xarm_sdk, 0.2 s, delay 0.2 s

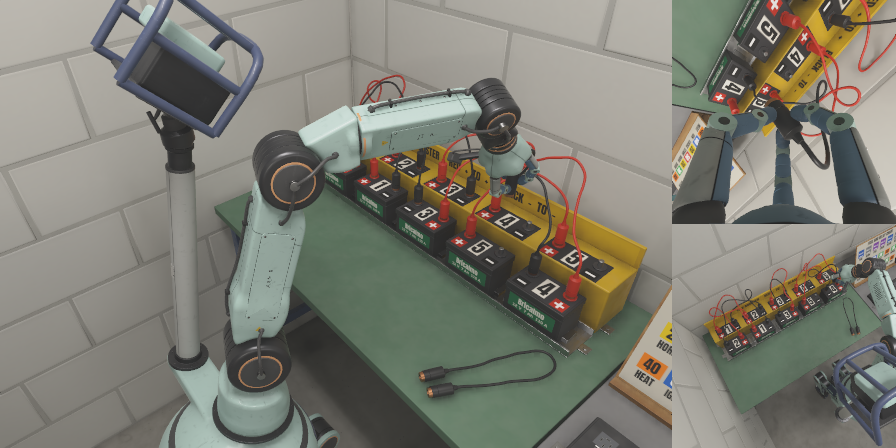R 531 -111 363, 54 11 -84, 82 15 55, 21, tips 0 -18 145, 16 8 145, -17 8 146. Base. Camera -265 -626 949, 45 65 -61, 80 -60 -5
arm.set_servo_cartesian([530.7, -110.9, 363.1, 146.8, -0.6, 100.9])
arm.set_gripper_position(123)
arm.move_thumb(0.0, -18.1, 144.7)
arm.move_index(16.3, 7.8, 145.4)
arm.move_middle(-16.9, 8.0, 145.5)
base.move(0.0, 0.0, 0.0)

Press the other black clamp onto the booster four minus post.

arm.set_servo_cartesian([639.7, -93.0, 346.8, 144.3, -0.6, 102.5])
arm.set_gripper_position(33)
arm.move_thumb(0.0, -0.8, 135.6)
arm.move_index(-9.5, -3.6, 128.5)
arm.move_middle(8.6, -5.9, 128.5)
base.move(0.1, 0.1, 0.0)
